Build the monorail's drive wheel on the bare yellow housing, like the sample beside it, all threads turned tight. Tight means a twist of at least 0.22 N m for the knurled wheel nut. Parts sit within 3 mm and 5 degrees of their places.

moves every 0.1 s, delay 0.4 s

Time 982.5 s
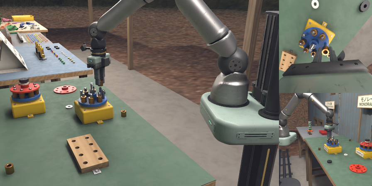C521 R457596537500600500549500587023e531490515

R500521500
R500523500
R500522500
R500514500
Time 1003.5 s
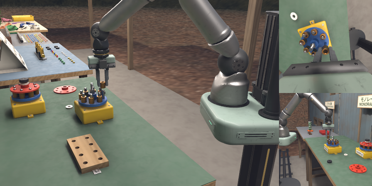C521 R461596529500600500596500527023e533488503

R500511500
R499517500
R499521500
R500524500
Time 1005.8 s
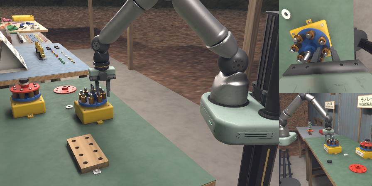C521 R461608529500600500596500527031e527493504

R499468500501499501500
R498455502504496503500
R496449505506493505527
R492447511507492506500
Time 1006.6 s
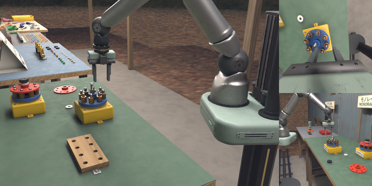C521 R460587531494600506594503534058e536485502

R467489543508492506500
R465500545508492506500
R465508544508492506500
R465515543508492507500
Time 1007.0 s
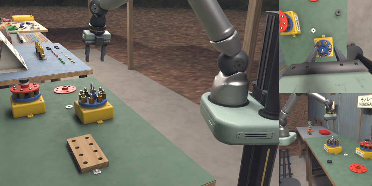C521 R448568545482597518588507547058e539483505

R466519543508492507500
R468522542507492507500
R468525540507492507500
R469528539508492507500
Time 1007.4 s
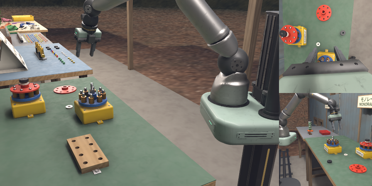C521 R435569562473593525582508557058e532489510

R469530537508491507500
R470531537508491507500
R472532536508492507500
R472535534508492507500
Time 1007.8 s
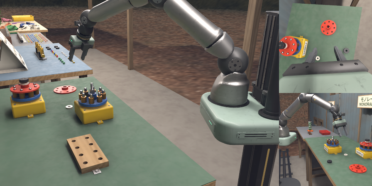C521 R419581583459586532572508569058e520504523

R472536533508492507500
R474538532508492506500
R476540529508492506500
R480543524507492507500
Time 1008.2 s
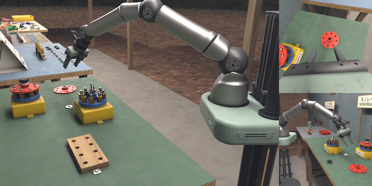C521 R407594599447577536562506578058e512521535

R484542518506493507500
R491531510504496504500
R497518502
R500507499
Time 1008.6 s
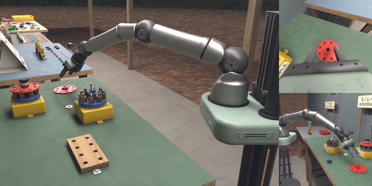C521 R396612611437568537552501586058e509545547

R500503499
hold
hold
R500510499
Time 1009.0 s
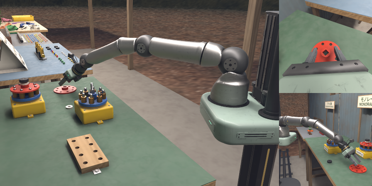C521 R394620614433564537548500587058e509555550

R500518499
R499516500
R499506500
hold
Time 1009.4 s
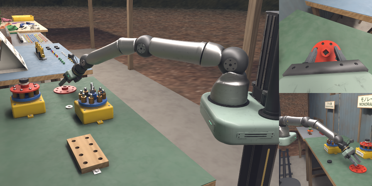C521 R394621614433564537548500587058e509555550

hold
R501500500500499500460
R500500500500499500460
R500500501500500500460
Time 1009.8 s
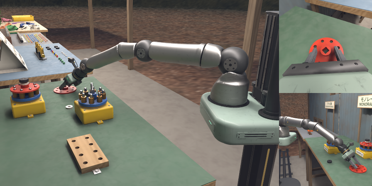C521 R394626614433564537548500587058e509561550

R500500500500500500490
R500497499500500500490
R502483496500499500490
R505465492500498500500
R511456483500497500500
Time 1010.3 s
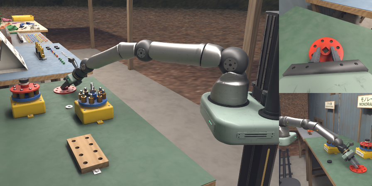C521 R394626614433564537548500588035e509560550

R517459472500496500500
R522463465500495500500
R525467461500495500500
R526472459500496500500
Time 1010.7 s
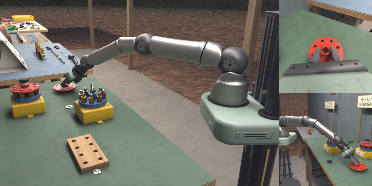C521 R396617611432564535546500589035e511543550

R526475458500496500500
R527477457499495500500
R527479456499495500500
R528481456500496500500
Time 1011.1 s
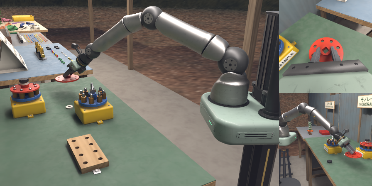C521 R404603598430564531540500591035e517521546

R527483454500496500500
R528484455500495500500
R528485455500495500500
R528486455500496500500
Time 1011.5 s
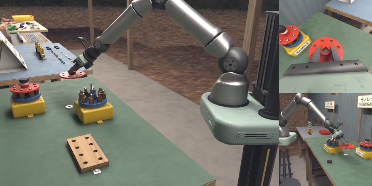C521 R418592577428564525533500594035e529498536

R528488454500496500500
R529489454500495500500
R529492454500495500500
R527498456499496500500
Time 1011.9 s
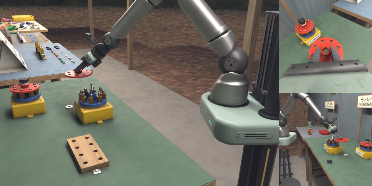C521 R430585557426564521527500596035e540486526

R524504461499497500500
R514509477500498500500
R504510492
R500508500
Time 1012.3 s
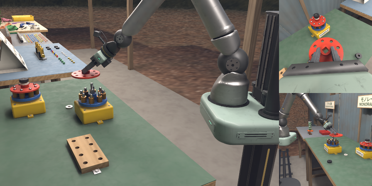C521 R441581539425564516521500598035e548479518

hold
hold
hold
hold
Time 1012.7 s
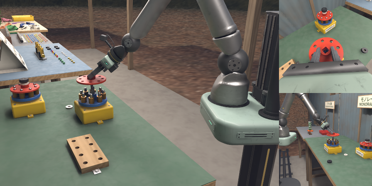C521 R448584528424564514518500598035e550477514

hold
hold
R500499501
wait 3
R500505500
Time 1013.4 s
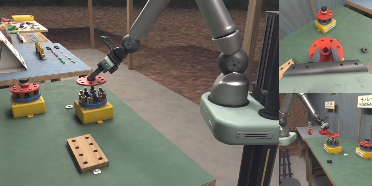C521 R448585528425564514518500598035e550478514

R500511500
R500516500
R500518500
R500515500500499500500
R500511500
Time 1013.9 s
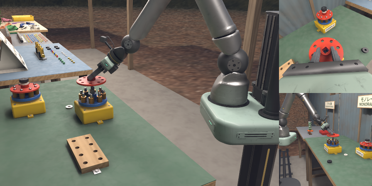C521 R448587528425564514518500598035e548479514

R501508500500500500500
R500507499
R500506500
hold
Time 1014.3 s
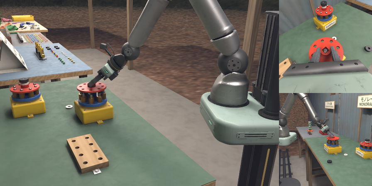C521 R448593528425564513517500599035e544481516

hold
hold
R500503500
R500506500
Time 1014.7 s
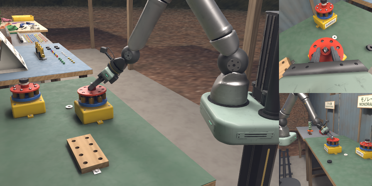C521 R448596528425565513517500599035e542483516

R500507500
R500505501500500500515
hold
hold
R500501499
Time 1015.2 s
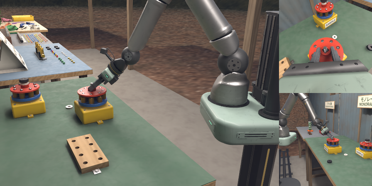C521 R448598528425564513517500599035e540483517

R500498499500500500506
R499485500500500499500
R497473503499500497500
R486481510498501491500
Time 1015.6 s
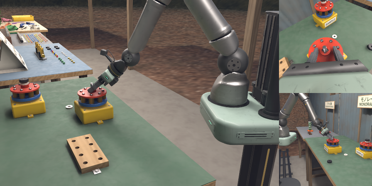C521 R448599529425564513517500599050e539484517

R473497519497502484500
R466510521496502481500
R468514522496501482500
R470519521496501482500
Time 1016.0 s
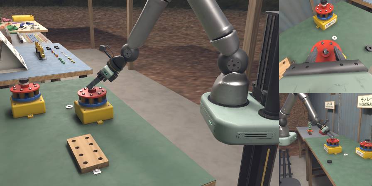C521 R447593529426566513517500599056e544481516

R471522520496502481500
R472525519496502481500
R473527518496502482500
R476530517496502483500
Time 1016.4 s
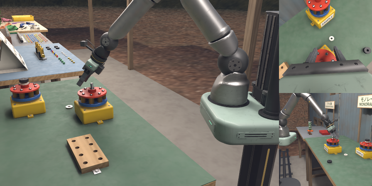C521 R433596539448585510520501598056e530492517

R480531514497501483500
R487531510497501485500
R492530506497501487500
R496527503498501490500
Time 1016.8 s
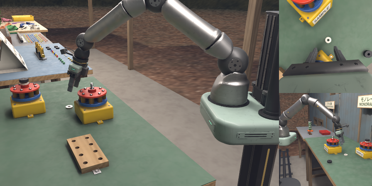C521 R421608547475597505523501597056e512515522

R498521501499501495500
R500512500
R500504500500500500500
hold
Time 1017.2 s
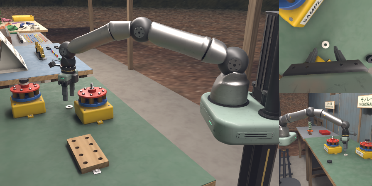C521 R416622551497600500524500597056e501544526

hold
R499507499
R499513499
R500512499
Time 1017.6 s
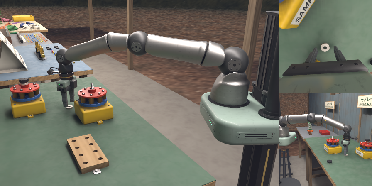C521 R416626551500600500525500597056e501548527

R500505500
hold
hold
R500500500500500500460
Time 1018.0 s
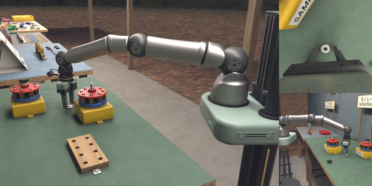C521 R415630551500600500525500597056e500551527

R500500500500500500460
R500500500500500500461
hold
R500497500
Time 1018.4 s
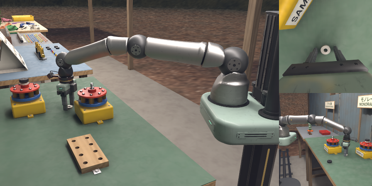C521 R415631551500600500525500597056e500552527

R502483499
R504466497
R509455494
R515454490
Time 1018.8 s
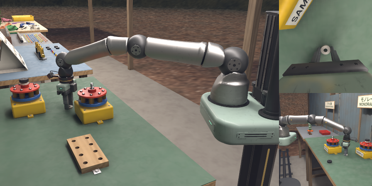C521 R415630551500600500525500597032e500552527

R521454486
R525456483
R529460481
R532464479
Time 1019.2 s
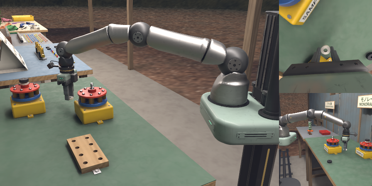C521 R419613548500600500525500597032e504532524

R535468477
R536472476
R537481476
R534492478
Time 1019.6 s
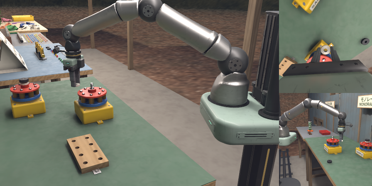C521 R432595540499600500525500597032e515508518

R521503486
R506509495
R499508500
hold
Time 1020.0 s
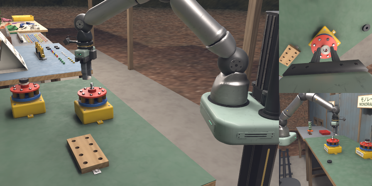C521 R447587529500600500525500597032e529492511

hold
hold
R499504500
R499507500
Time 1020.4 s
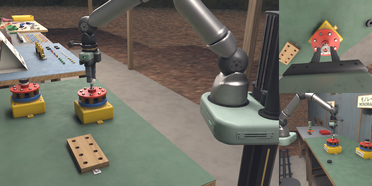C521 R449589528500600500525500597032e529492511

R499508500
R500507501
R500504500
hold
R500500500
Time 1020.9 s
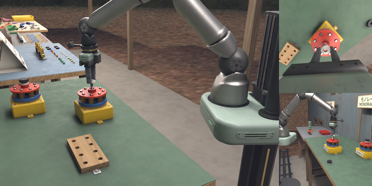C521 R449591528500600500525500597032e528493511

hold
R500501500
R500508500
R500514500
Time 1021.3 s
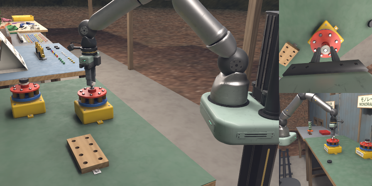C521 R449593528500600500525500597032e527493511

R499513500
R500507500500500500514
R500503500
hold
hold
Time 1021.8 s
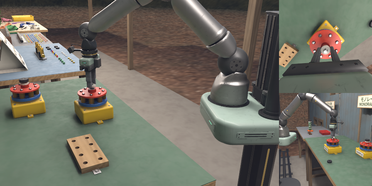C521 R449597528500600500525500597032e526495511

R500497500500500500516
R500484502500499500500
R500472507500498500500
R501475524500495500500
